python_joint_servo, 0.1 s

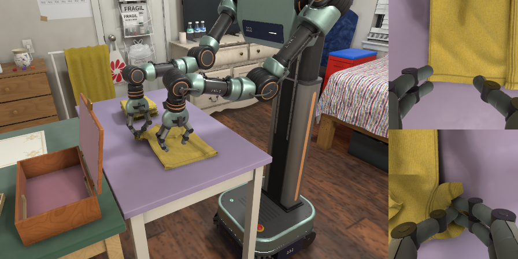R joints 40 -11 53 -4 -91 8, 620 -118 44, 4 8 -100, 100 -3 3, 0, tips 0 -3 141, 12 7 144, -12 8 145. L joints 30 -13 75 1 -105 5, 565 94 83, -1 -21 -98, -100 3 0, 51, tips 0 35 146, 12 -34 147, -12 -34 147. Torso joints 745. Base. Camera 894 855 563, -42 -78 -46, -87 49 -3
right.servo_j([0.692, -0.190, 0.929, -0.072, -1.581, 0.147])
right.gripper.move(0.000)
right.move_thumb(0.000, -0.003, 0.141)
right.move_index(0.012, 0.007, 0.144)
right.move_middle(-0.012, 0.008, 0.145)
left.servo_j([0.523, -0.223, 1.313, 0.016, -1.827, 0.084])
left.gripper.move(0.051)
left.move_thumb(0.000, 0.035, 0.146)
left.move_index(0.012, -0.034, 0.147)
left.move_middle(-0.012, -0.034, 0.147)
torso.move(0.745)
base.move(0.000, 0.000, 0.000)

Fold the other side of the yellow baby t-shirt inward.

right.servo_j([0.629, -0.186, 1.071, -0.040, -1.626, 0.131])
right.move_thumb(0.000, 0.012, 0.132)
right.move_index(0.012, -0.008, 0.137)
right.move_middle(-0.012, -0.008, 0.137)
left.gripper.move(0.052)
left.move_thumb(0.000, 0.034, 0.146)
